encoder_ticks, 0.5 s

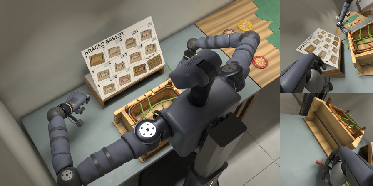R joints 59 64 -93 96 114 -62 -100, 377 -283 798, 0 0 -100, -44 90 0, 0, tips 17 37 106, 19 53 108, 6 45 62, -10 43 56, -20 38 54. L joints 92 90 -102 110 137 -49 -69, 438 315 1022, 13 -28 -95, -39 87 -31, 8, tips 18 -30 107, 18 -63 108, 6 -43 74, -10 -41 66, -21 -39 59. Torso joints 729. Base. Camera -335 554 2410, 42 -30 -86, -59 -81 0
2724,2781,991,3138,3348,1348,907,0,17,37,106,19,53,108,6,45,62,-10,43,56,-20,38,54,3100,3067,886,3297,3610,1495,1266,8,18,-30,107,18,-63,108,6,-43,74,-10,-41,66,-21,-39,59,729,0,0,2048

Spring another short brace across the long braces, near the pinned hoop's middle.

2724,2775,991,3129,3351,1344,904,0,20,55,95,23,36,95,6,45,62,-10,43,56,-19,38,54,3099,3059,884,3289,3613,1496,1265,9,18,-30,107,18,-63,107,6,-44,73,-10,-41,65,-21,-38,58,729,-81,0,2048
